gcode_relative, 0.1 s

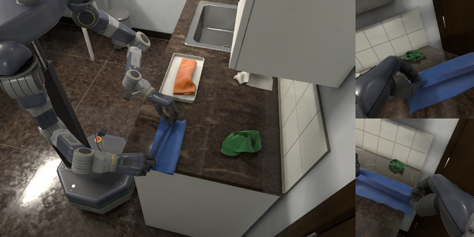R 487 -247 938, 45 40 -80, 87 1 50, 0, tips 17 46 122, 23 56 125, 6 53 123, -10 43 56, -22 41 51. L 513 -41 940, 46 -39 -80, -87 -1 -50, 0, tips 17 -44 122, 23 -54 125, 7 -55 125, -10 -43 56, -22 -42 51. Base. Camera 658 -655 1761, -11 61 -79, 97 23 3

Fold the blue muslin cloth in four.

T1 G91 G1 X4.9 Y-0.4 Z4.6 A0.0 B0.0 C0.0 S0.1
T2 G91 G1 X5.5 Y0.1 Z4.3
